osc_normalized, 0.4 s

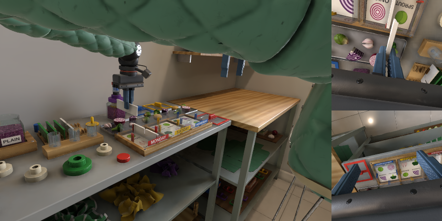R 410 -59 1110, 0 0 -100, 0 100 0, 110. L 706 170 957, 0 0 -100, 2 100 0, 6. Base. Camera 112 603 1164, 65 -71 -29, -72 -69 6

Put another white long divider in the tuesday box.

[0.000, -0.003, 0.000, 0.000, 0.000, 0.000, -1.00, -0.363, -0.468, -0.006, 0.003, -0.004, 0.014, 1.00, 0.000, 0.000, 0.000]
